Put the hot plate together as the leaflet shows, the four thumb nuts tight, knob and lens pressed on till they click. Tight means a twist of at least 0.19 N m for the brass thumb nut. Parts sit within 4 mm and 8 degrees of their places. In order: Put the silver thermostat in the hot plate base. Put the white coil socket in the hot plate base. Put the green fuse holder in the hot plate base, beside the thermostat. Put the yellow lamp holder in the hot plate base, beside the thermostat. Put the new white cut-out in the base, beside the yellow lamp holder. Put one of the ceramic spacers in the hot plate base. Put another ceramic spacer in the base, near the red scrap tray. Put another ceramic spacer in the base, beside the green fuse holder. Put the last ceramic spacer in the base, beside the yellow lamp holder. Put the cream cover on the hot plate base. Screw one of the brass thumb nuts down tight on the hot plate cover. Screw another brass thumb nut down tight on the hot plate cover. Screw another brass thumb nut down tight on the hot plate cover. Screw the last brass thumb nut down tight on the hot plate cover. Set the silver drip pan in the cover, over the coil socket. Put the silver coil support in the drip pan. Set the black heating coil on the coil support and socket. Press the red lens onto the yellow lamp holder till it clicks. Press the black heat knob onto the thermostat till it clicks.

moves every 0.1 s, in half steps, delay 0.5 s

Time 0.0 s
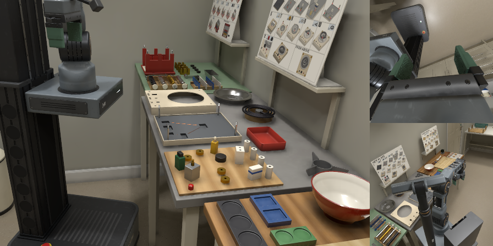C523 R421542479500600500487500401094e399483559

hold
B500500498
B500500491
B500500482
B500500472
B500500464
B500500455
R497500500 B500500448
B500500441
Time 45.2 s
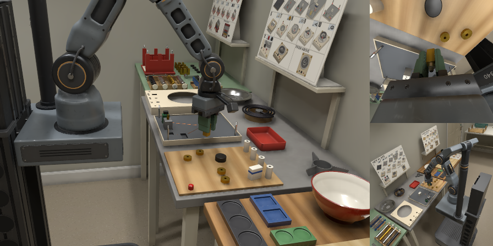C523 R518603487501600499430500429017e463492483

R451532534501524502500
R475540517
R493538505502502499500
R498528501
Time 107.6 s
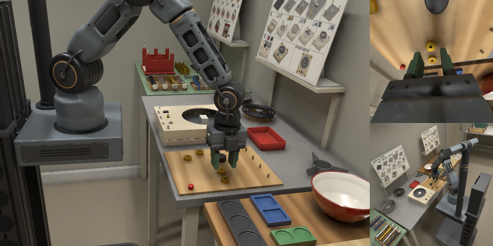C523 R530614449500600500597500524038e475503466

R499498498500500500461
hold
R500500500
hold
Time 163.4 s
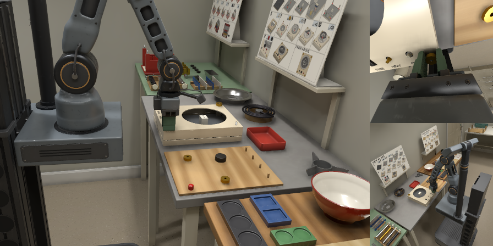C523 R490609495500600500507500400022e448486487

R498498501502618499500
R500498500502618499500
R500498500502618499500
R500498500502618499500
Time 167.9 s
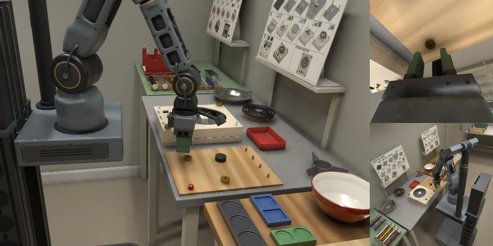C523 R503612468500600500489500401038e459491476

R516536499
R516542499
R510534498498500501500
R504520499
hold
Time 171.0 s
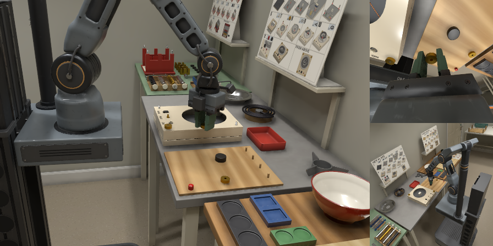C523 R519599480500600499584499446024e459490481

R543500543500400500500
R541500542500400500500
R541500542500400500500
R543500543502400499500
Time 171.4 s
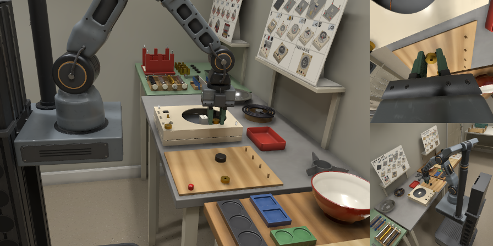C523 R528599489500600500599500516024e464493484

R543500543502404499500
R536506538500428500500
R528512529500456500500
R517516517502480499500
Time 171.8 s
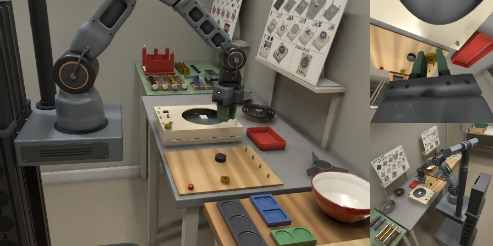C523 R537599498500600500562501578024e471497488

R506516505
R500510500
hold
hold
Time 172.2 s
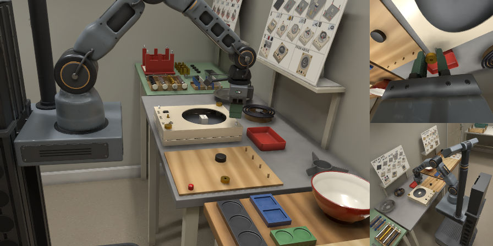C523 R545600507500600500507500600024e476502492

hold
hold
R502506499498500501500
R503510500
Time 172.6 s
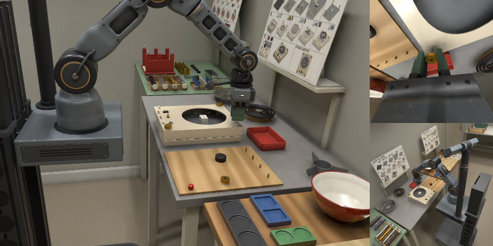C523 R546602508500600500502500600024e479505494

R501512502
R501512502499500498500
R500510500
R500510500
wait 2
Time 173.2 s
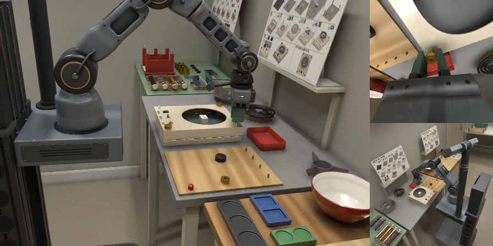C523 R547604508500600500502500600024e480506494

hold
hold
hold
R500506500
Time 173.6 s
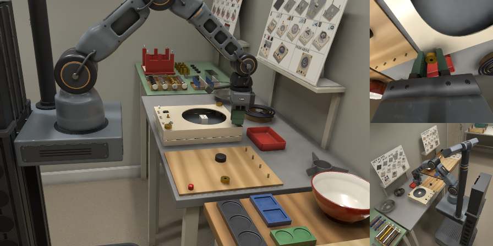C523 R547606508500600499502501600024e480507494

R500512500500508500500
R500510500500550500500
R500504500500596500500
R500504500500618500500
R500504500500624500500
R500504500501624502500
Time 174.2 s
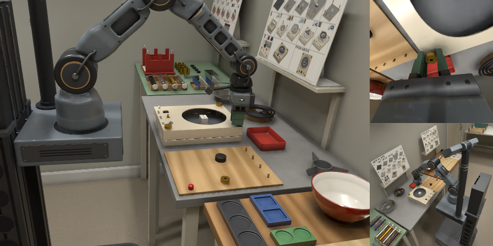C523 R547607508500600499503501600024e481507494

R500504500501624502500
R500504500500624500500
R500504500500624500500
R500504500500624500500
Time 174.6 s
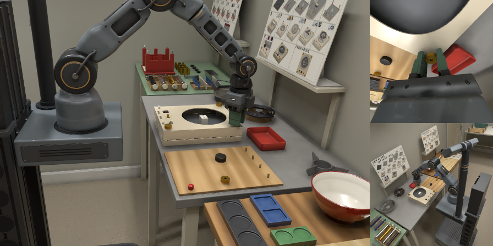C523 R547607508500600499564501577024e481507494

R500504500500624500500
R500504500500624500500
R500504500500624500500
R500504500502626499500
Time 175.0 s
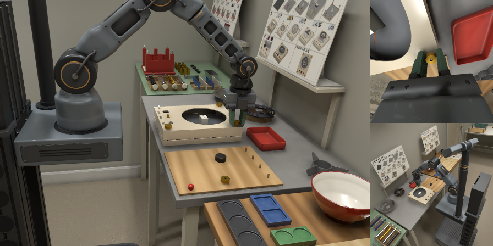C523 R547607508500600500600500498024e481507494

R500504500502626499500
R500504500501624502500
R500504500501624502500
R500504500500624500500
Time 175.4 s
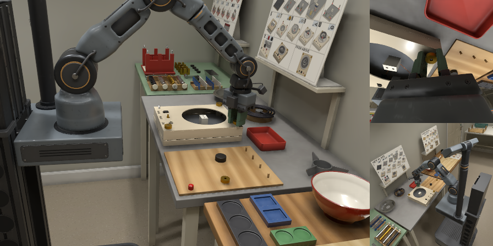C523 R547607509500600500561500421024e481507494

R500504500500624500500
R500504500502624499500
R500504500502624499500
R500504500500624500500
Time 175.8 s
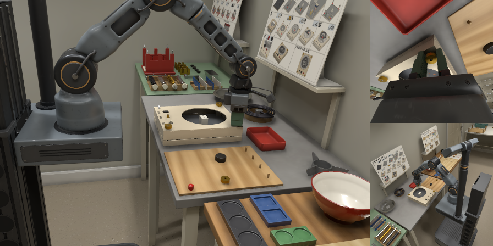C523 R547607509500600500476500403024e481507494

R500502500501624502500
R500502500500624500500
R502502499500624500500
R502502499500624500500
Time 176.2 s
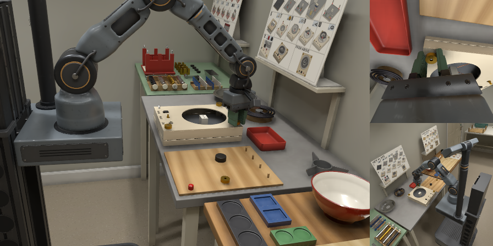C523 R547607509501600500409501458024e481507494

R500502500500616500500
R500502500500574500500
hold
hold
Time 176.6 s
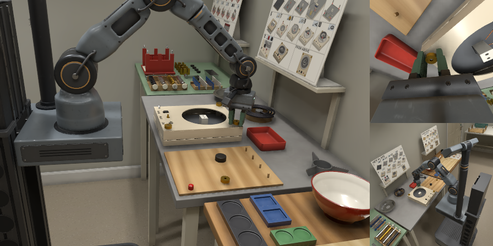C523 R547607509500600499410501544024e481507494

hold
R500502500500500500514
R500502500500500500507
hold
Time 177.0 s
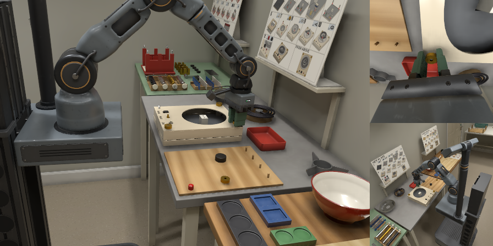C523 R547607509500600499457501590024e481507494

hold
hold
hold
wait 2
R502500499500474500500
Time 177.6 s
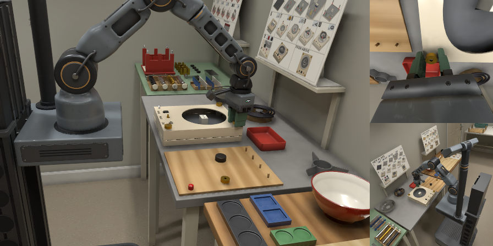C523 R547607509500600499457501590034e481507494

R502500499500430500500
R500500500500396500500
R498500501500384500500
R500500500500382500500
R500500500500382500500
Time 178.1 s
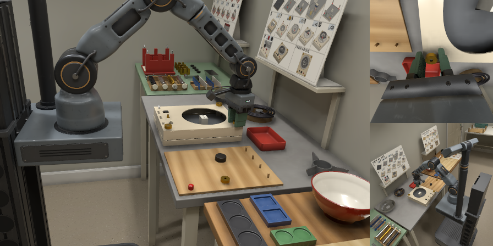C523 R547607509500600499457501590031e481507494

R500500500500382500500
R500500500500382500500
R500500500500382500500
R500500500500382500500
